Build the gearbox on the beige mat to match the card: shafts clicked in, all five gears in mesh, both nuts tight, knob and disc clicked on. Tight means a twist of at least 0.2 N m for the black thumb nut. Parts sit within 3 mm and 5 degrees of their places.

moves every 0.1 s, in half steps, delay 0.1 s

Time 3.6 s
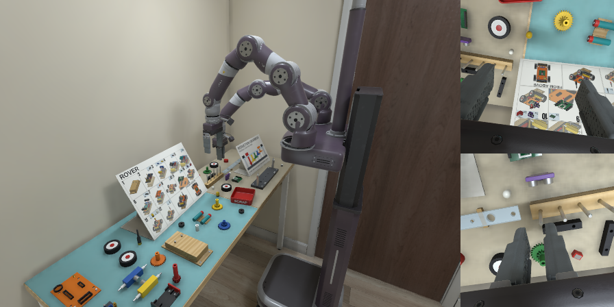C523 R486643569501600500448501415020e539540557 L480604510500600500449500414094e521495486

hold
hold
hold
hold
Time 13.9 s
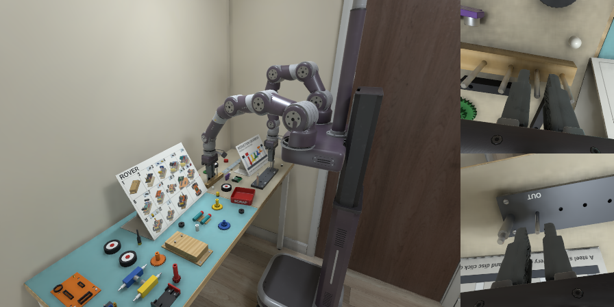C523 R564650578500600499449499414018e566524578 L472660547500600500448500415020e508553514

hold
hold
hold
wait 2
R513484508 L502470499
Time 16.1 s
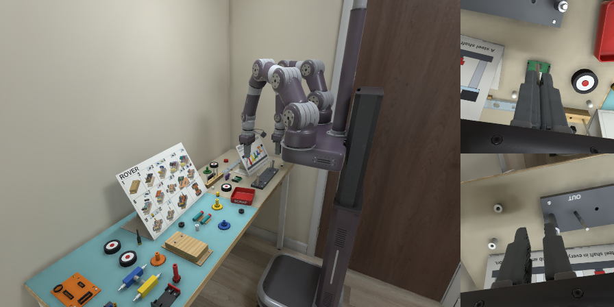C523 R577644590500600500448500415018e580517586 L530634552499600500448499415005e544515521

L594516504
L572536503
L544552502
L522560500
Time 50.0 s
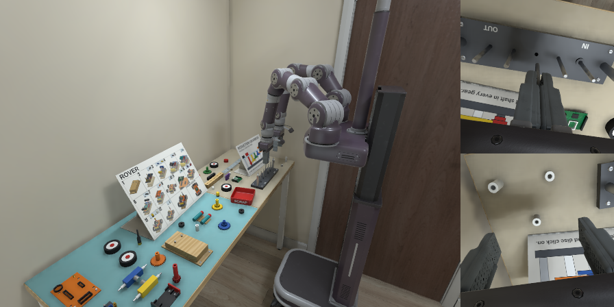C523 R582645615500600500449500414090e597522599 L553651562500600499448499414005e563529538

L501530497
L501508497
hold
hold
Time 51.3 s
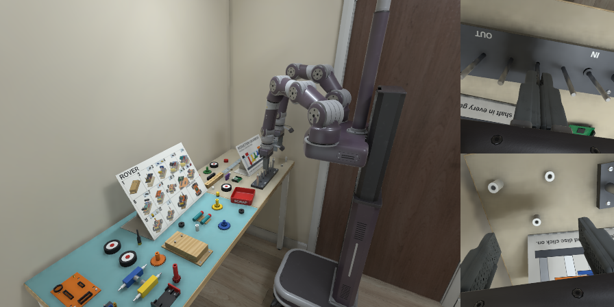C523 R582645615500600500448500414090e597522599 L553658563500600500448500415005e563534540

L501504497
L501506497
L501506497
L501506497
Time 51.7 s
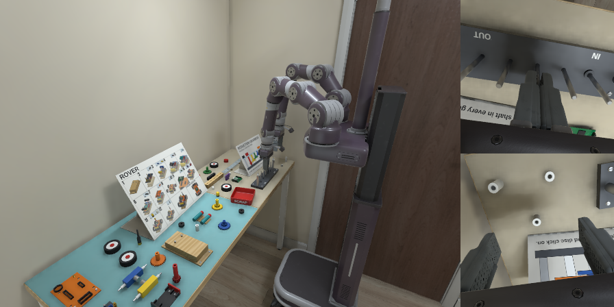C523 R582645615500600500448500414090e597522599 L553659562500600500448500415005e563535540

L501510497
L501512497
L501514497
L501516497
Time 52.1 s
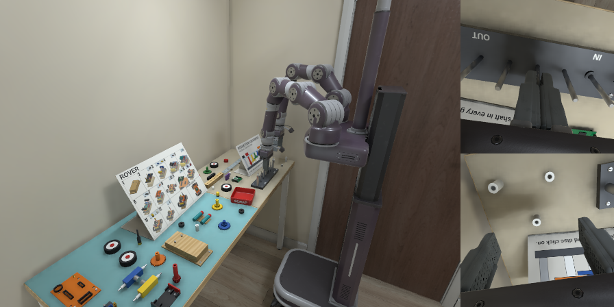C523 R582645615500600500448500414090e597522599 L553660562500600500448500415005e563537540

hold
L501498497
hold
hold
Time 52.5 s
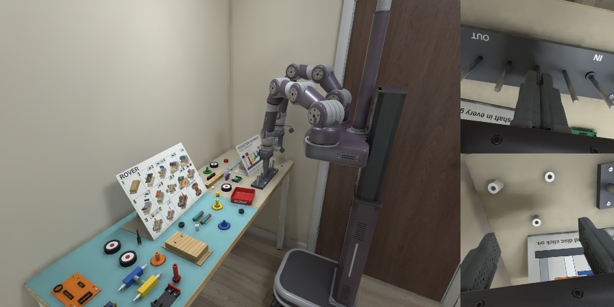C523 R582645615500600500448500414090e597522599 L553660562500600500448500415005e563537540

hold
hold
hold
hold
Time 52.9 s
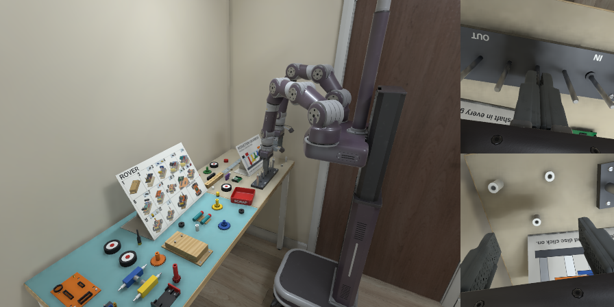C523 R582645615500600500448500414090e597522599 L553660562500600500448500415005e563537540

L502496499
hold
hold
hold
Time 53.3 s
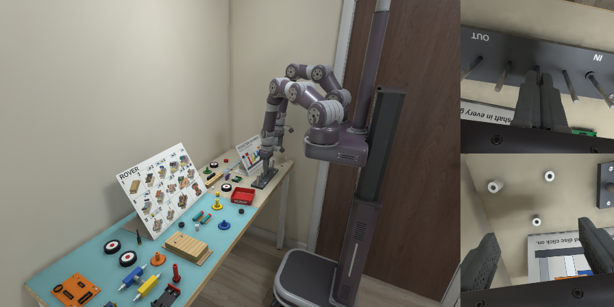C523 R582645615500600500448500414090e597522599 L553660563500600500448499415005e563537540

R492518506500500500460 L501498497502500499514
R481542515500500500460 L501498497502500499513
R481558518500500500460
R484566516501502502475 L499496498
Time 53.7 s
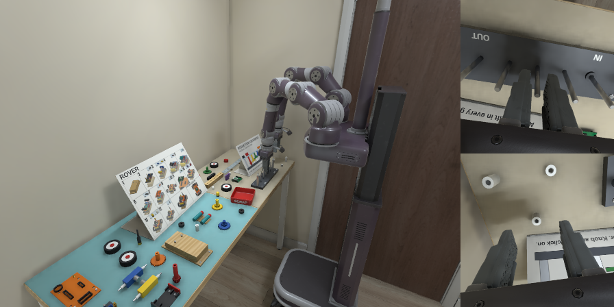C523 R579651618500600499449499414036e595527600 L553660562500600500448500415018e563537540

R492572506 L501478497
R499574498 L502460496
R502560496 L502456496
R502544496 L501464497
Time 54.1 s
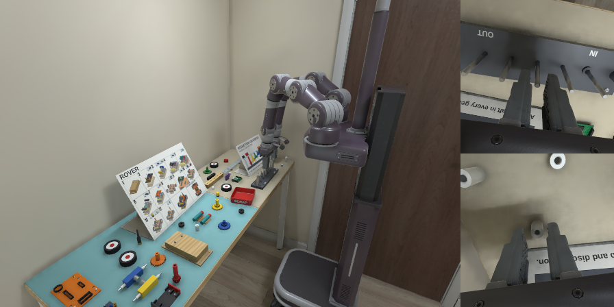C523 R578667619500600499448499415025e592542604 L553655562500600501448500415018e563533539

R501524497 L501478497
hold
hold
R501496497500500500475
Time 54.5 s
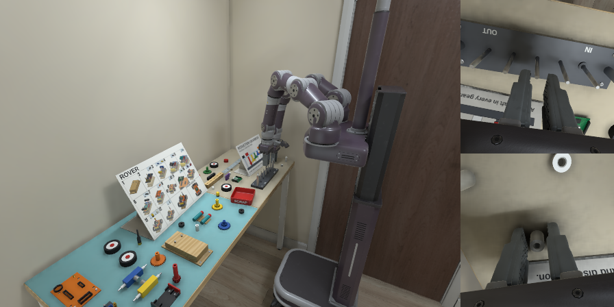C523 R577672619499600500448499415025e592548604 L553651562500600500448500415018e564528538

hold
hold
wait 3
R502468499 L488482482
R501434497 L472468461
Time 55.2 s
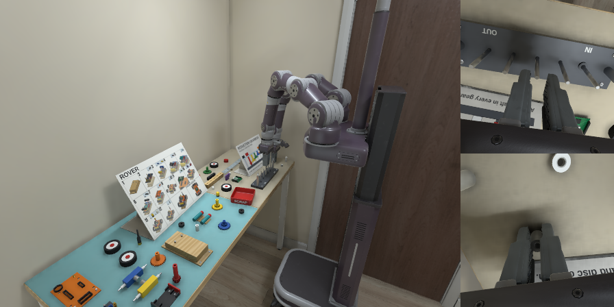C523 R577672619499600500448499415013e592548604 L553651562500600500448500415018e564528538

R498410494 L454476435
R496400486 L440490415500500500540
R484412462 L433498408498500501540
R470434434 L433500408498500501540
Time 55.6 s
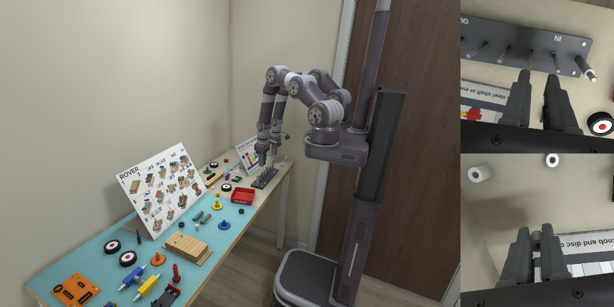C523 R577655618499600500448500415013e593532601 L544647550500600501448501415032e555522531

R461464413 L433498410500500500532
R458486401 L433498408
R456496399 L434498409
R455498397500498500500 L433498408
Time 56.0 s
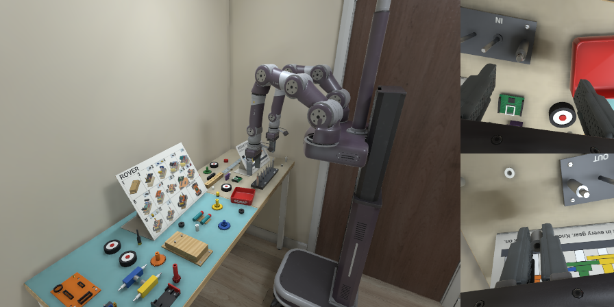C523 R569646602500600500448500415013e587523589 L530646531500600501448501415090e541521519

R456498399 L434500409
R456498399 L434500409
R457498396 L434498409
R459500402 L433498410
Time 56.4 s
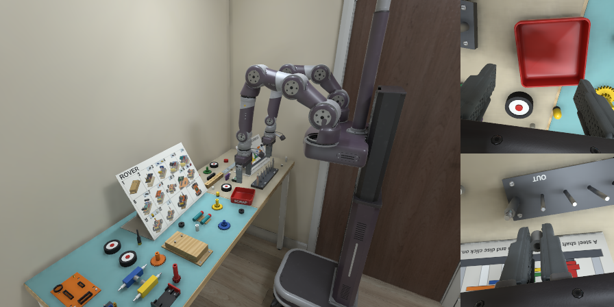C523 R560646580500600501448501414013e579522572 L515646511500600501448501415090e530521503

R469508425 L433498410
R481516450 L434498409
R492512474 L434498412
L434498412
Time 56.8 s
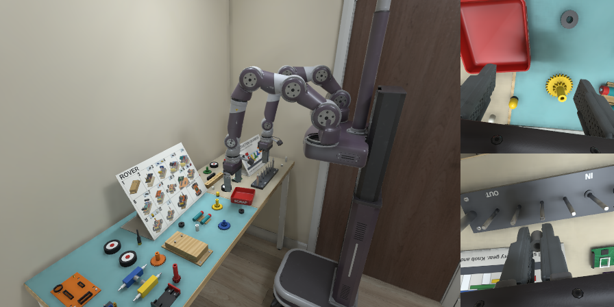C523 R552648564500600501448501414013e574524560 L500646492500600501448501415090e522522486

L434498412
L433498410
L434498412
L433498410
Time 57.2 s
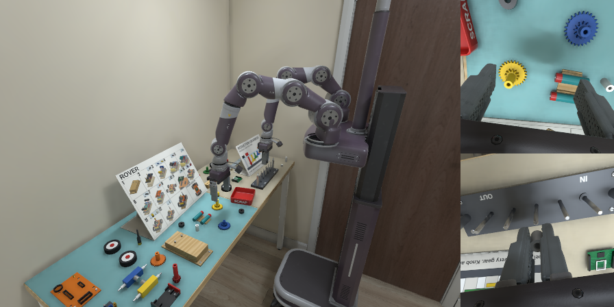C523 R552648563500600500448500414013e574525560 L486646473500600501448501415090e517526471

L434498412
L436496415
L448496429
L463498448
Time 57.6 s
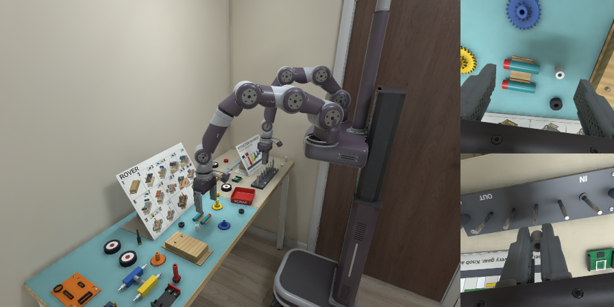C523 R552648563500600500448500414013e574525560 L471646453501600501448501415090e515534459

L479498473
hold
hold
hold
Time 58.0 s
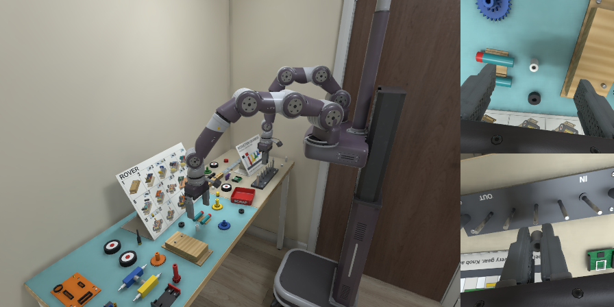C523 R552648563500600500448500414013e574525560 L466646446500600500448500415090e514539455

hold
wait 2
R502500503 L504496502
hold
R504498502
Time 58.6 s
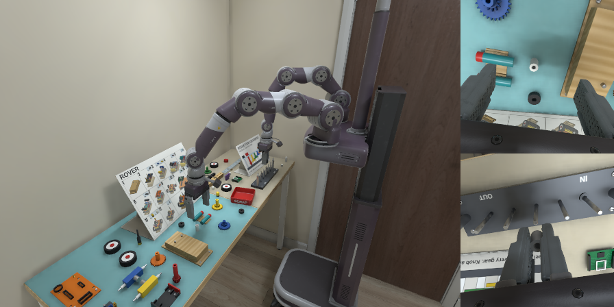C523 R552648563500600500448500414013e574525560 L466646446500600500448500415090e514538455

hold
hold
R510506493
R517514489
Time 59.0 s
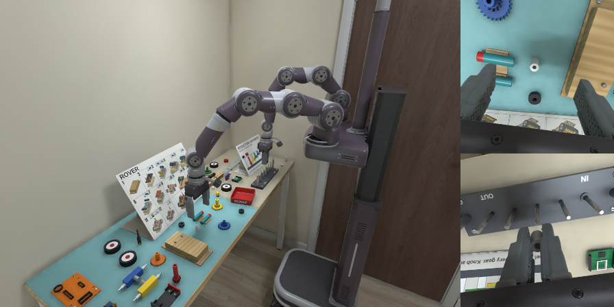C523 R552648563500600500448500414013e574525560 L466646446500600500448500415090e514538455

R514514493
R508510497
R503510501
R503510501
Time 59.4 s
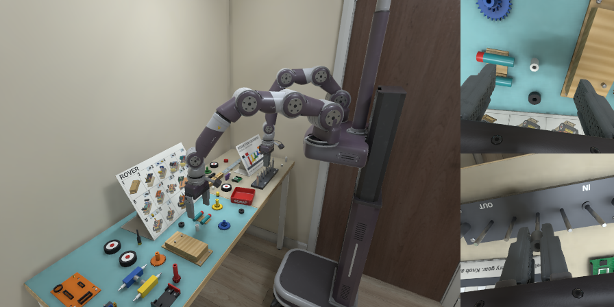C523 R554652561500600500448500414013e573527559 L466646446500600500448500415090e514538455

hold
R503500501
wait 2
R503522501
R503548501 L501502502500500500460
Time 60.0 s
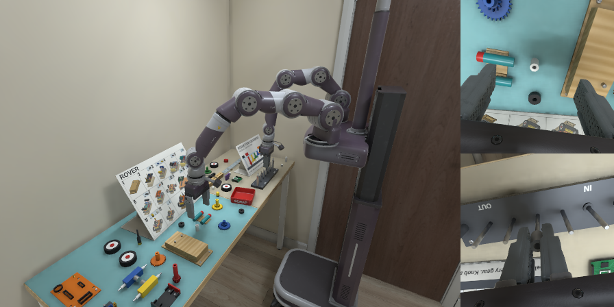C523 R554653561500600500448500414013e573528559 L466646446500600500448500415090e514538455

R502558499 L493520507500500500460
R502554499 L487540513500502500460
R503544501 L487556513
R503530501498500501514 L489564509
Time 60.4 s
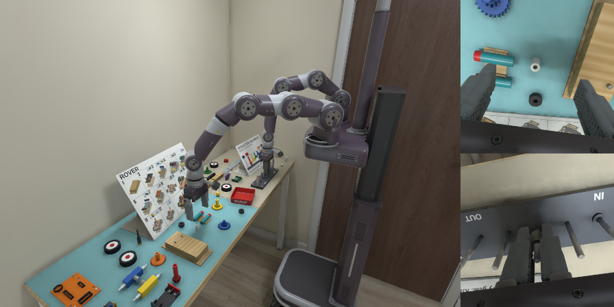C523 R554664561500600500448500414013e570539559 L464651448501600500448500415090e513544456

R504514499498498501511 L494570506499500503460
L499570503499500503475
R503496501501500502500 L503556501
L503540501
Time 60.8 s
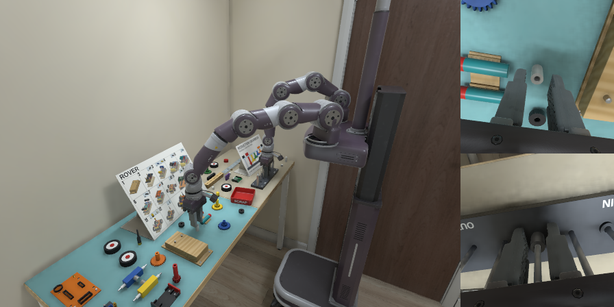C523 R554669561500600500449500414024e569543560 L463666449501600500447500415025e512560457

L503522501
hold
hold
L502496499501500502475
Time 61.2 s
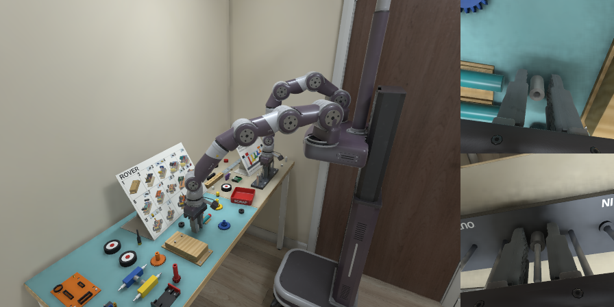C523 R554668561500600500449500414024e569543560 L463672449500600500447500415025e513566457

hold
L503498501
hold
hold
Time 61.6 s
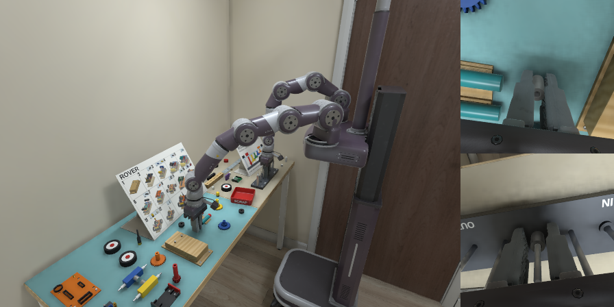C523 R554668561500600500449500414024e569543560 L463672449500600500447500415013e513566457

hold
R503472501 L503466501
R503440501 L503434501
R503416501 L507406503
R503408505 L511398509
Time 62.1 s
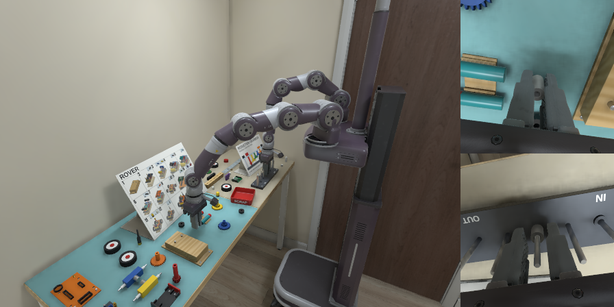C523 R554662561499600500449500414024e571537559 L462666449499600500447500415013e512559457

R508424530 L528408532
R514450560 L547430555
R521474585 L560462575
R527488595 L566484584
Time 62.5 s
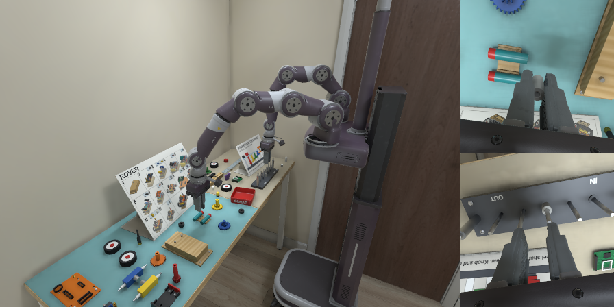C523 R556646570499600500449499414024e577522568 L469647457498600500447499415013e515534463

R537494595 L570496586
R544492594 L572498586
R552490588502502499500 L572498586
R558492584 L571496587
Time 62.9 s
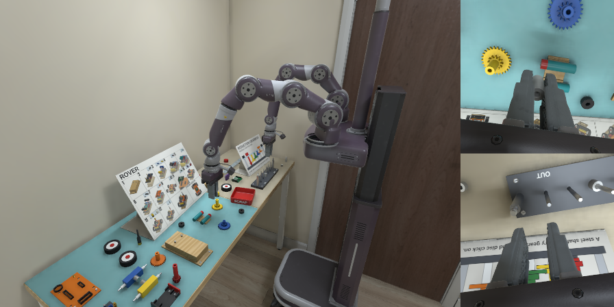C523 R564645590499600499449499414024e584521582 L483646476499600500447499415013e518526475

R566492581 L571496587
R572492575 L570498586
R578492566 L570498586
R582494561 L568498584
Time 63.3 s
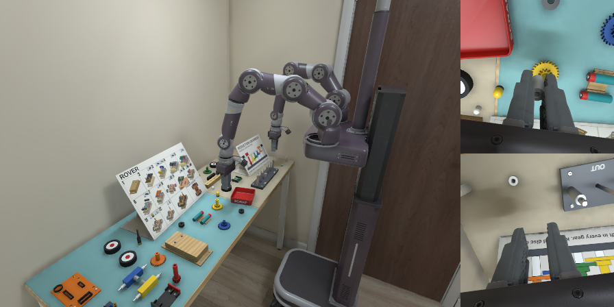C523 R578643607499600499448499414024e595519594 L497646495499600500447499415013e524523490

R584494554 L568498584502498499500
R586492546 L570498586
R573494533 L568500584
R553496522 L568498584
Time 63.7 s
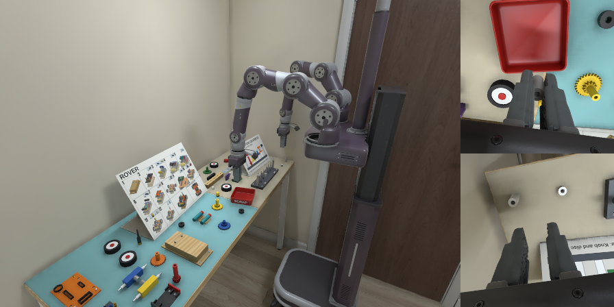C523 R593642617499600500448499414024e605518601 L510646511499600500448500414013e529521501

R529496512 L567498585
L567500585
R503498498 L568500584
L568498584
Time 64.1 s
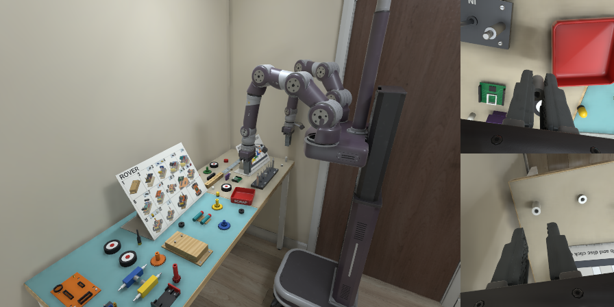C523 R600641620499600500448500414024e610517604 L524646530499600500448500414013e540521516

L568498584
L567498585
L567498585
L568498584
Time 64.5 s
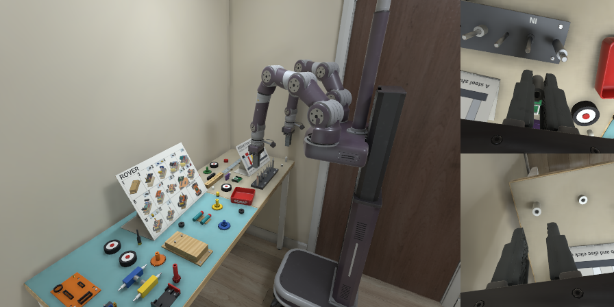C523 R600642620500600500448500415024e610517604 L538646548499600500448500414013e553523528

L567498582
L566500581500500500500
L551508562
L534516540502500499500
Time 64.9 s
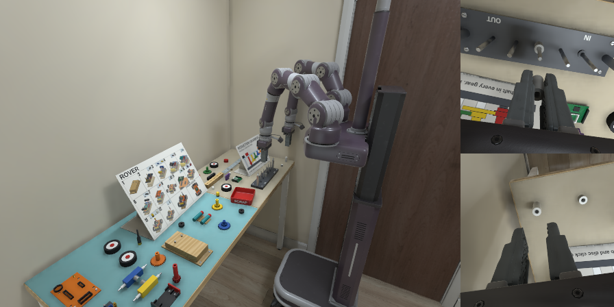C523 R600642620500600500448500415024e610517604 L552646566499600500448499414013e565526536

L517512518
hold
L502498499
hold
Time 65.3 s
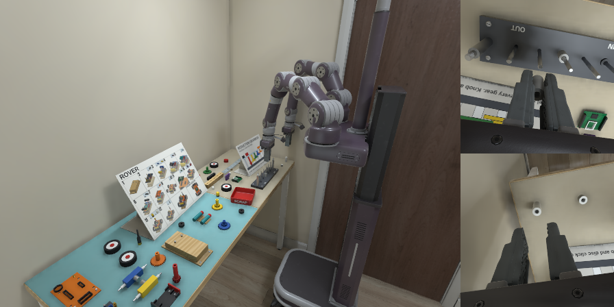C523 R600642620500600500448500415024e610517604 L557648572500600500448500414013e568530539

hold
hold
hold
R498498497 L498498497
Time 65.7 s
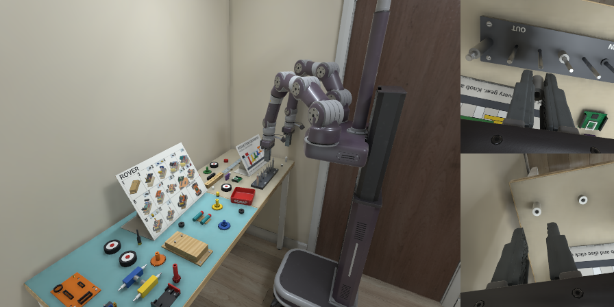C523 R600642620500600500448500415024e610517604 L557648572500600500448500414013e568530539

hold
L499498496
hold
hold
L511508491
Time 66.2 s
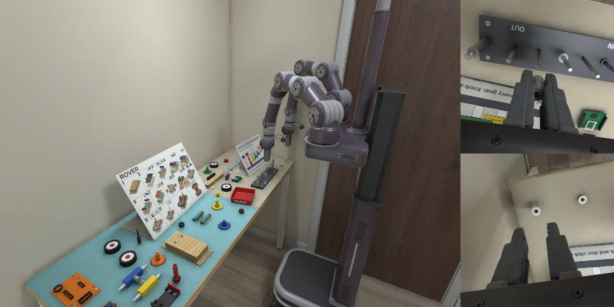C523 R600642620500600500448500415024e610517604 L556648572500600500448500414013e568530539

L517514486
L514514488
L506512494
L501510497
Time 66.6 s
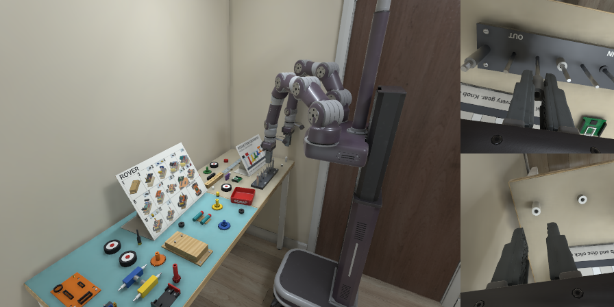C523 R600642620500600500448500415024e610517604 L559651570499600500448500414013e569531540

L499510496
hold
L501500497
hold
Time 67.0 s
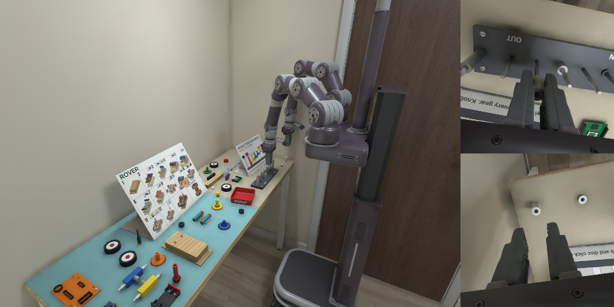C523 R600642620500600500448500415024e610517603 L559653570500600500448500414013e569533540

hold
R494502473 L501522497
R485506445 L501546497
R476508425 L499556498
R472510418500500500540 L500552500
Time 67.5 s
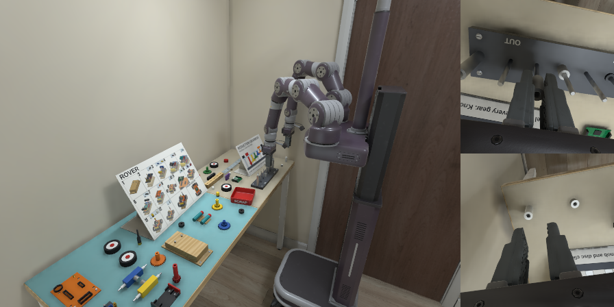C523 R599643615500600500448500415024e607518601 L559658570500600500448499414013e569538541

R479510430500500500540e469508461 L502542499e499526506
R487506448500500500540 L501530497502500499515
R493502471500500500525 L501516497500500500511
hold
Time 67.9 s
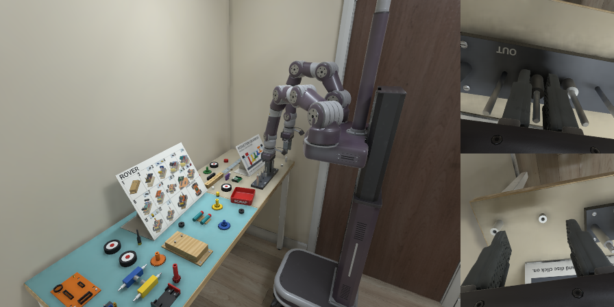C523 R594645600500600500448500415076e600519594 L559668570500600500448500414029e568547543

L502498499
R500496500 L502492499
L501470497
L501444497
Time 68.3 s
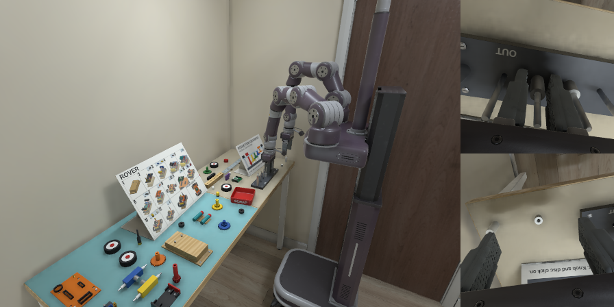C523 R593645599500600500448500415090e600519593 L559668570500600500448500414024e568547543

L501422497
L502412492
L503424464
L505450432
